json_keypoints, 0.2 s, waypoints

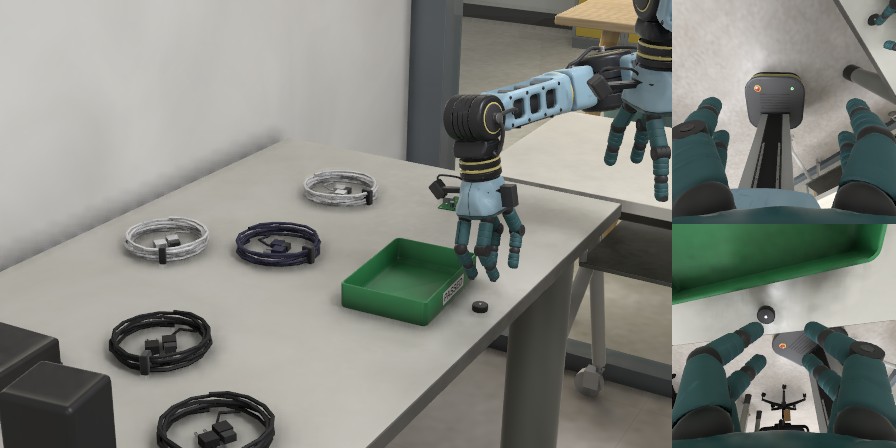R 447 -293 67, -13 15 -98, -79 -61 1, 37, tips 19 -26 131, 19 27 131, -19 27 131, -19 -27 131. L 343 -65 283, 0 0 -100, 0 -100 0, 112, tips 19 66 131, 19 -66 131, -19 -66 131, -19 66 131. Camera 1026 1110 743, -22 -90 -38, -97 23 1
{"right": {"points": [462.1, -311.1, 184.5, 469.4, -275.6, 66.6, 424.4, -310.3, 67.1], "thumb": [18.6, -26.3, 131.3], "index": [18.6, 26.8, 131.2], "middle": [-18.6, 26.7, 131.2], "ring": [-18.6, -26.6, 131.1]}, "left": {"points": [343.1, -64.9, 403.1, 342.9, -130.5, 282.9, 342.8, 1.2, 283.3], "thumb": [18.6, 66.1, 131.0], "index": [18.6, -66.1, 131.1], "middle": [-18.6, -66.1, 131.1], "ring": [-18.6, 66.1, 131.0]}}

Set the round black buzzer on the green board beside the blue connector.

{"right": {"points": [469.2, -286.4, 170.4, 477.7, -249.5, 53.1, 432.1, -283.4, 52.8], "thumb": [18.6, -26.3, 131.5], "index": [18.6, 26.8, 131.1], "ring": [-18.6, -26.6, 131.0]}, "left": {"points": [342.7, -64.9, 403.1, 342.6, -130.6, 283.1, 342.5, 1.1, 283.2]}}
